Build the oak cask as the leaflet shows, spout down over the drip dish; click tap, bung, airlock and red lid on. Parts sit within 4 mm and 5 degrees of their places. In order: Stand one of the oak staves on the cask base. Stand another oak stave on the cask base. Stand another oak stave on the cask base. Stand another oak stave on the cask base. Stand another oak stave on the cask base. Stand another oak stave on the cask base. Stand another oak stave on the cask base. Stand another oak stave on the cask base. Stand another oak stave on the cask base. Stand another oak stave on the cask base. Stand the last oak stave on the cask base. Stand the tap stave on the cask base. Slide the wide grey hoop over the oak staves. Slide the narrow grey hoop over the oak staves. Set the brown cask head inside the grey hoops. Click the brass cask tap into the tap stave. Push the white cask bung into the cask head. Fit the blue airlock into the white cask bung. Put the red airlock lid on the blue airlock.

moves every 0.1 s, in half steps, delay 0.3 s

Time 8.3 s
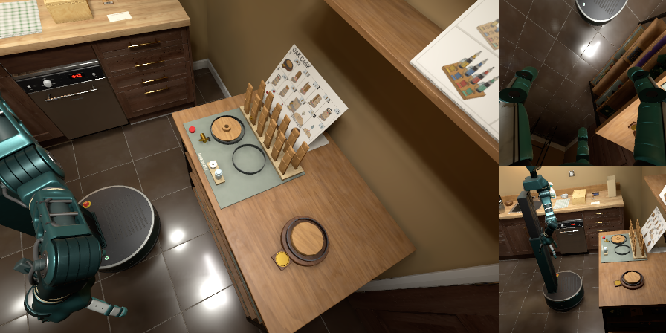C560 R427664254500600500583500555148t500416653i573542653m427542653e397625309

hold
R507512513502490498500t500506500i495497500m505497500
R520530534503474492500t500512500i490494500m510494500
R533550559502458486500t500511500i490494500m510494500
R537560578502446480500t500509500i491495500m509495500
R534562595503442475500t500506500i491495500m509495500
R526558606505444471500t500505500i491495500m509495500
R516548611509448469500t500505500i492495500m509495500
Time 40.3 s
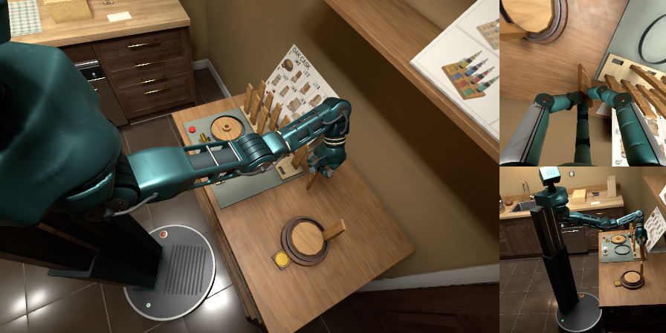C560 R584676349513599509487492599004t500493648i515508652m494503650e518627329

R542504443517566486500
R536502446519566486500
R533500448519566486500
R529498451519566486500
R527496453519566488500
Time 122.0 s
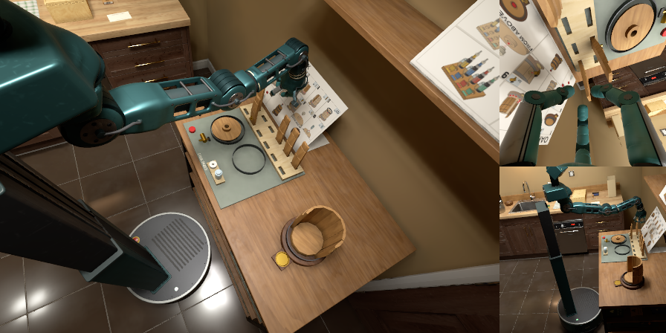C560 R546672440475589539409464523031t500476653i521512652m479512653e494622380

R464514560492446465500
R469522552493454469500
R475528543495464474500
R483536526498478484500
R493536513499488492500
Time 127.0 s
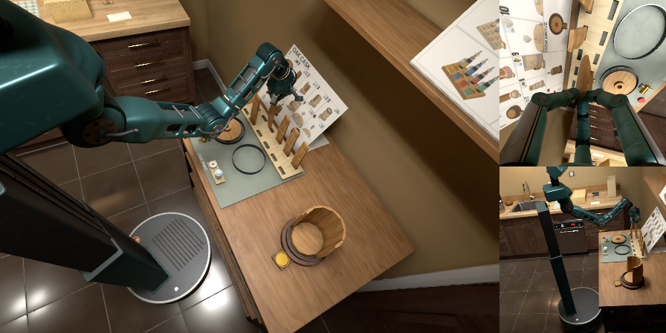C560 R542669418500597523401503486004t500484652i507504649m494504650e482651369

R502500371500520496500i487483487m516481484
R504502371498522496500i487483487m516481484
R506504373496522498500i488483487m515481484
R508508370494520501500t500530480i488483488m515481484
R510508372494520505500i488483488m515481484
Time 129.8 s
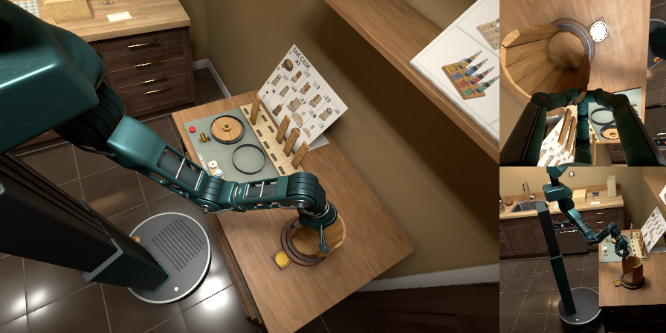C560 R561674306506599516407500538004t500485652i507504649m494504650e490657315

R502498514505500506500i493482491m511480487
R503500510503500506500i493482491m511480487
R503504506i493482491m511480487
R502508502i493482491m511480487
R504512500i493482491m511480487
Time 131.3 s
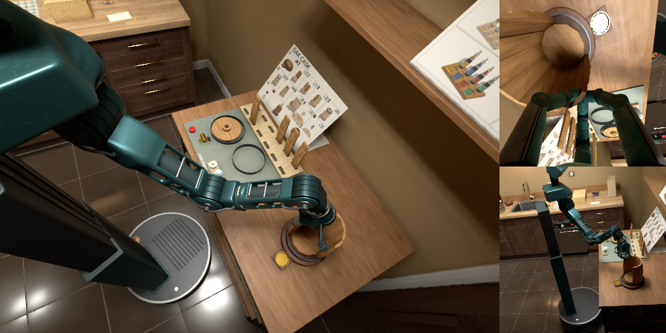C560 R562681310502598519408494538004t500485652i507504649m494504650e490657316

Ri493482491m511480487
Rt500525485i492490494m511488491
Rt500509496i498495498m503495497
Rt500499500i501500500m499500500
Rt500499500i501501500m499501500
Rt500499500i502501500m498501500
Rt500499499i502501500m498501500
Rt500495500i507504501m493504501
Rt500494499i510506502m489507501
Rm490506502
Rt500499500i505503502m494503502
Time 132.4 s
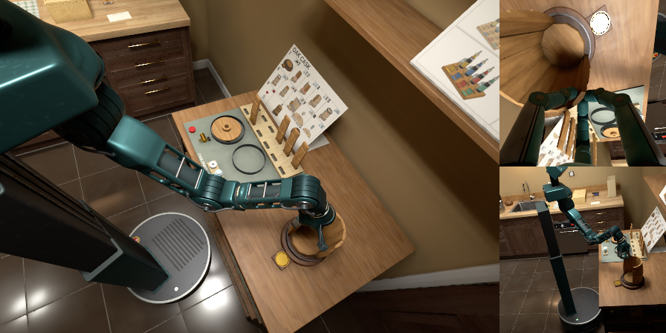C560 R562681310502598519408494538010t500481652i509505649m491505650e489657316

Rt500502500
Rt500502501
hold
hold
hold
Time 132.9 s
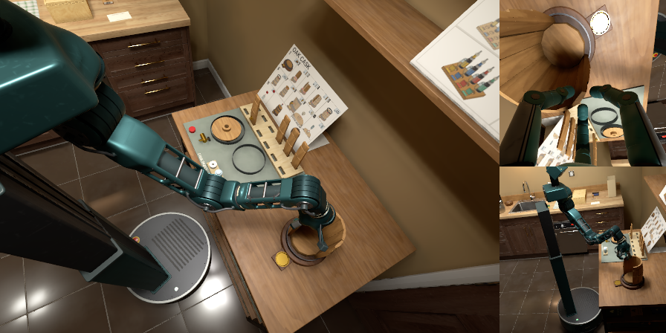C560 R562681310502598519408494538028t500477653i519511652m481511653e489658316

R500482500t500499500i502501500m498501500
R500462502
R504450518500500502500
R506452540500502504500
R510462575499506510500
R513472605497508512500
R515484623497508512500
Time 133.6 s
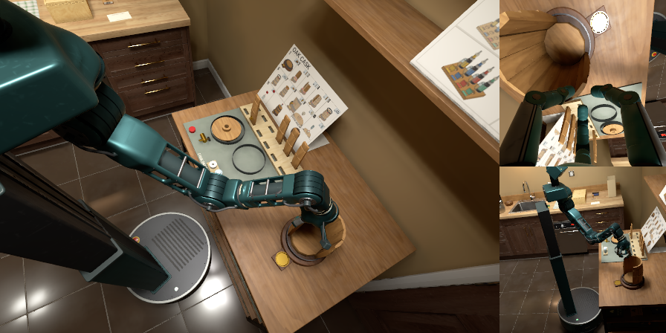C560 R563673312501598519408493538031t500476653i521512652m479512653e494654318

R514492627495510511500
R512498629495510509500
R510502630492510505500
R510504628492510501500
R508506630492508497500
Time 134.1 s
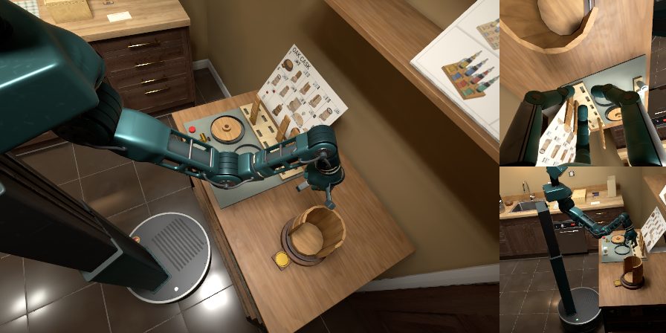C560 R565668337493598517412486545031t500476653i521512652m479512653e500647332

R504508630491508493500
R502510631491506491500
R502516627491506489500
R501524617493504487500
R498532595495502487500
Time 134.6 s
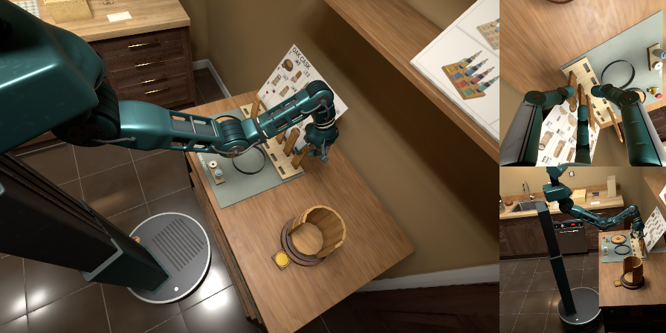C560 R568670374495599509416491553031t500476653i521512652m479512653e500638357

R498538571497500488500
R498540540499500492500
R500538518
R500534504500500498500
R500528500
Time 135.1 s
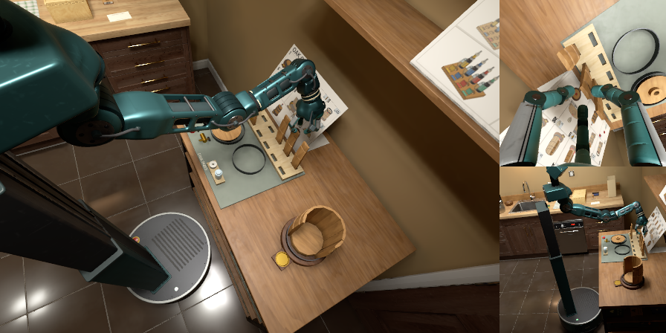C560 R568678399505600503417502555031t500476653i521512652m479512653e496632371

R500518500
R500510500
R500504500
hold
hold
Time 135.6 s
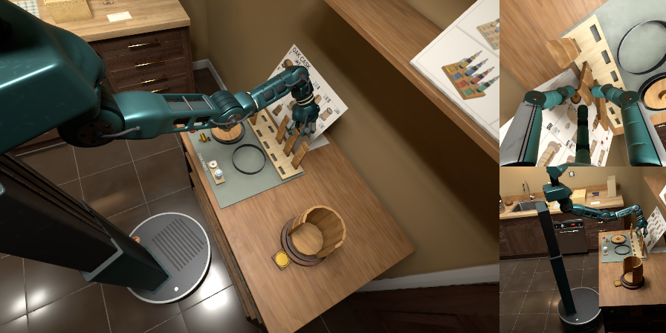C560 R568685400506600503417503555031t500476653i521512652m479512653e495633371

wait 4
R500502500
hold
hold
hold
Rt500506500i496498500m505497500
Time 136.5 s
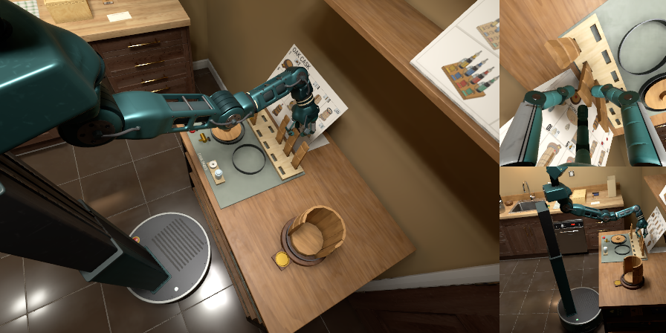C560 R568685400506600503417503555031t500476653i521512652m479512653e495633371

hold
Rt500506500m505497500
Rt500506499i496498500m505497499
Rt500506500i496498501m505497500
Rt500505500i496498500m505497500
Rt500505500i495497500m504498500
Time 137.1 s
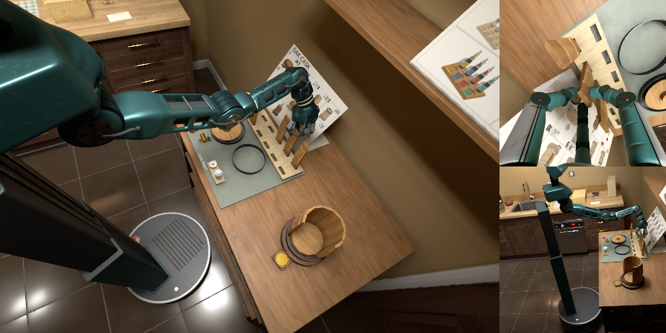C560 R568686400506600503417503555021t500483653i517510652m484509653e495633371

Rt500500499i500500499m505497499
Rm505497499
Rm505497500
Rt500499500m505497499
Rt500504498i492495496m506496496
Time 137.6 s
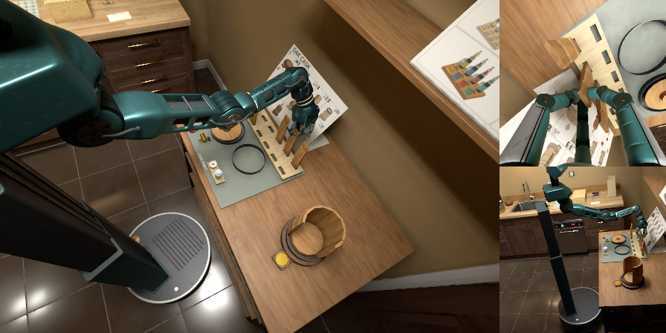C560 R568685400506600503417503555012t500487652i516509653m490506653e495633371

Rt500514493i480488489m518490487
Rt500523486i470482478m527485476
Rt500522486i468481476m528484475
hold
R500498500
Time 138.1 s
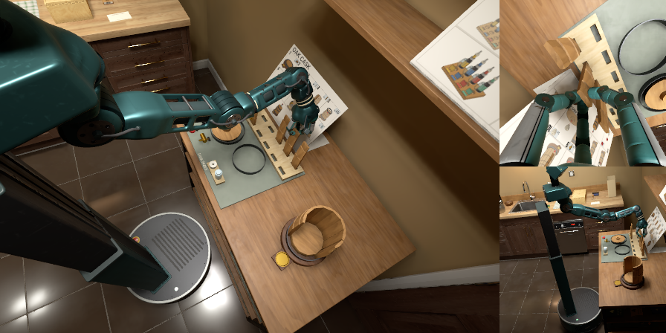C560 R568686400506600503417503555004t500492650i515509652m495503651e495633371

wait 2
R494484499
R489470495
R489460493502498498500
R495456492502496498500
R515442494504490498500
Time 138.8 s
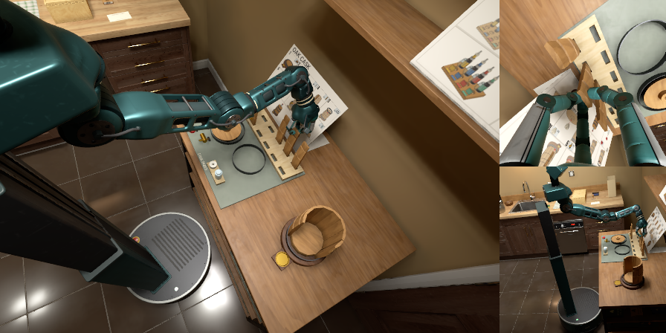C560 R567683400506600503417503555003t500493649i515509652m495503650e495634371

R539430492504484496500
R562416479503482494500
R572414462503484492500
R572416440501490494500
R560422419
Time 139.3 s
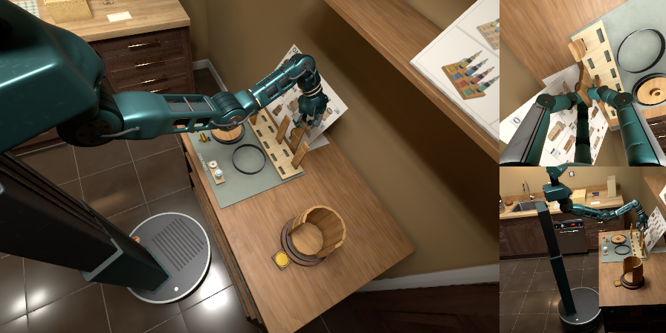C560 R573667397509599507412505547003t500493649i515509652m495503650e499630369

R542426403498504500500
R527430393498510500500
R512436390496514502500
R504440387494516503500
R497444384494516503500
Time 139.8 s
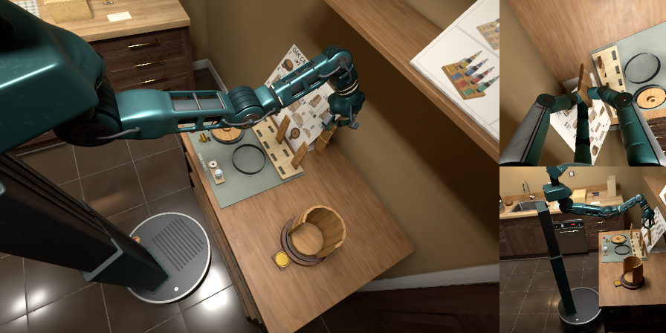C560 R587648379511599507411507545003t500493649i515509652m495503650e507618361

R491450382496518504500
R485454381496518504500
R481460377496520502500
R475472378494520503500
R471488378494520503500
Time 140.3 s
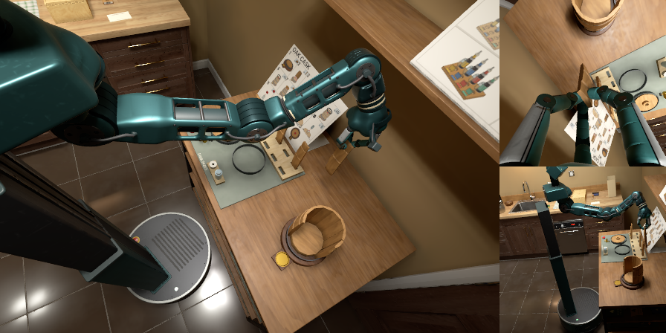C560 R587634348509600502418506557003t500493649i515509652m495503650e513614347

R469514383496520504500
R468544391497520506500
R466574407497518506500
R466596427499514506500
R466610445501510506500
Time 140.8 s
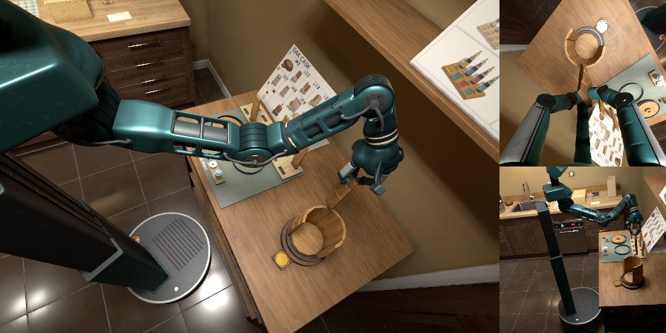C560 R579633314506600497431507572003t500493649i515509652m495503650e514620328

R463612458501508508500
R463608470503508508500
R463600478503506506500
R470578487503504506500
R477556492502502504500
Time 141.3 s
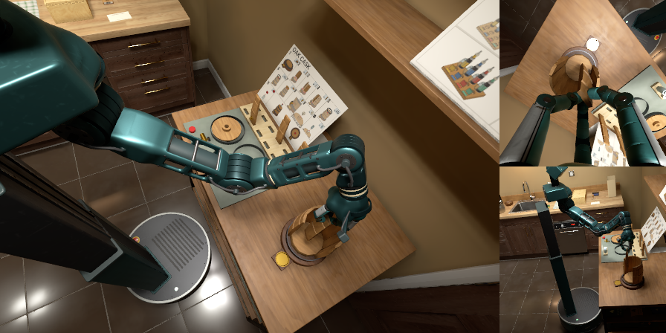C560 R569660299500600497438502578003t500493649i515509652m495503650e504640320

R486532498502502504500
R492518499
hold
hold
R500498500
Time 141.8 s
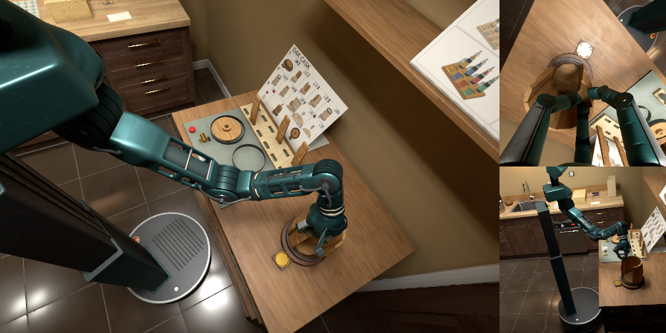C560 R564674297496600499440498580003t500493649i515509652m495503650e499648319

hold
hold
R497502510500504496500
R494504519501508494500
R496506517
R499508508500502498500
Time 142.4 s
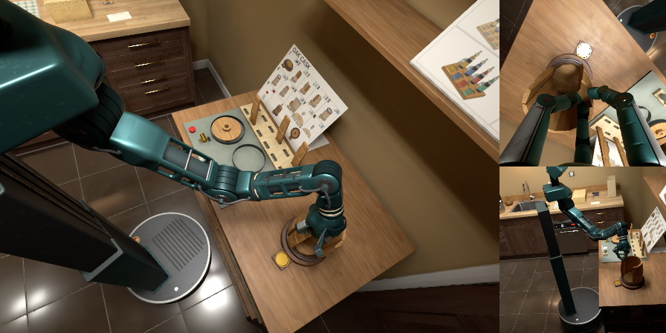C560 R564674298497600499441499580003t500493649i515509652m495503650e498649319

R504512502
R508516501
R506518501
R500518502
R496516504
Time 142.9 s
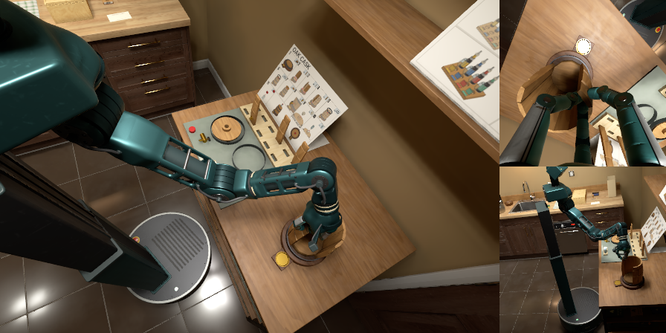C560 R564677300499600500443500582003t500493649i515509652m495503650e497651321

R496514504
R498512504
R498510502
R500504500
hold
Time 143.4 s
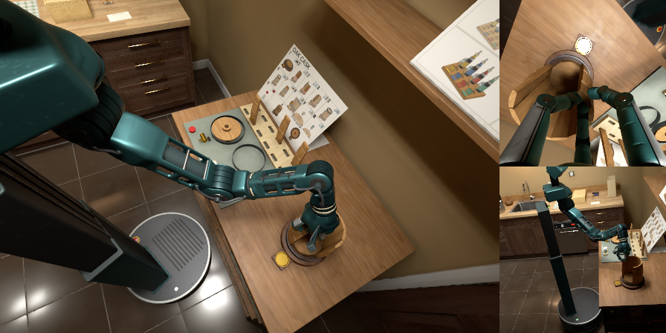C560 R564681301499600500442500582003t500493649i515509652m495503650e495652321

hold
Rt500516490i471483480m524486480
Rt500504496i483490490m510494491
Rt500490502i499499499m492504500
Rt500485503i504503500m486508502
Rt500484504i505503501m484509503
Rt500488503i505503501m487508503
Rt500497501i502501501m496503501
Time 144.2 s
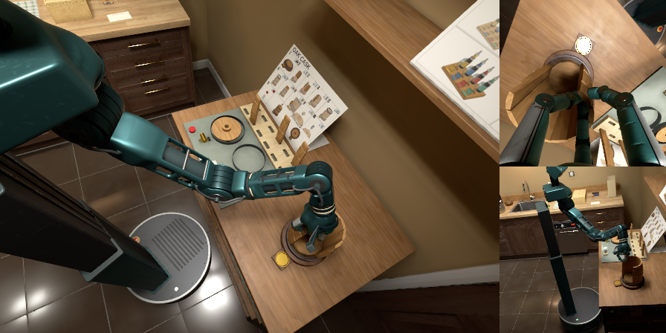C560 R564682301499600500443500582006t500491649i515509652m494504650e495653321

Rt500501500
Rm502499500
hold
hold
R498482500t500499500i501501500m499500500
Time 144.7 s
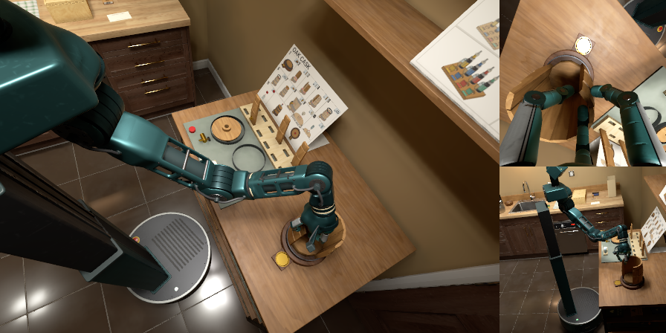C560 R564682301499600500443500582031t500476653i520512653m479512653e495653321

R498464502
R502452518500500502500
R502452538501498506500
R506458572503496508500
R505472600503494512500
